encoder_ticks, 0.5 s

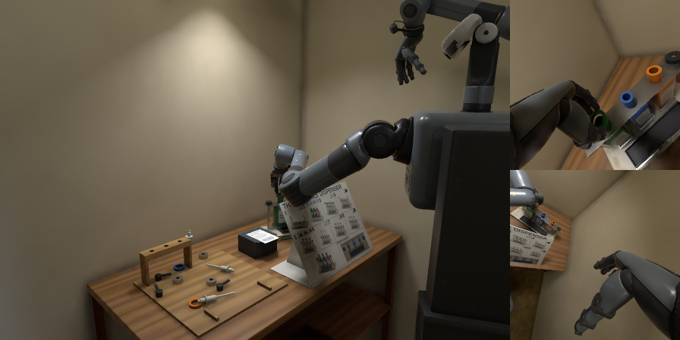R joints 143 30 -81 62 -69 104 -149, 387 117 691, -7 -39 -92, 89 39 -23, 96, tips 17 -13 122, 29 106 123, 6 107 125, -18 107 121. L joints 0 52 10 91 37 -66 26, 522 603 195, -2 -1 -100, -87 -48 2, 34, tips 18 -22 123, 26 -73 124, 6 -74 124, -14 -43 56. Torso joints 791. Base. Camera -967 267 653, 93 29 -23, 29 -96 -1
3676,2394,1130,2757,1264,3236,354,96,17,-13,122,29,106,123,6,107,125,-18,107,121,2045,2645,2166,3088,2475,1295,2340,34,18,-22,123,26,-73,124,6,-74,124,-14,-43,56,791,0,0,2048

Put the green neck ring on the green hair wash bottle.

3676,2394,1130,2758,1264,3236,355,96,17,-13,122,29,106,124,6,107,125,-18,107,121,2042,2639,2163,3082,2470,1305,2338,19,19,-34,121,26,-69,124,6,-68,123,-13,-43,56,791,0,0,2048
